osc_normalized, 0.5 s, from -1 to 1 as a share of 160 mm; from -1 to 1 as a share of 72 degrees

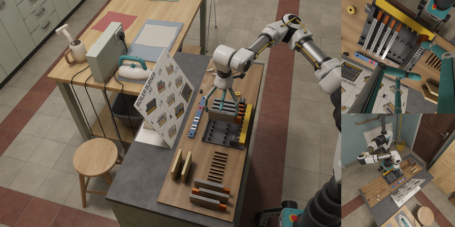R 519 -251 156, -3 -3 -100, 11 99 -3, 121, tips 0 53 154, 65 36 202, -64 36 202. Base. Camera 486 729 1202, 19 -64 -74, -98 -20 -7

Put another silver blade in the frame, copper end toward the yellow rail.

[-0.016, -0.198, -0.276, -0.001, 0.006, 0.000, -0.21, 0.000, 0.000, 0.000, 0.000, 0.000, 0.000, 0.000, 0.000, 0.000, 0.000, 0.000, 0.000]
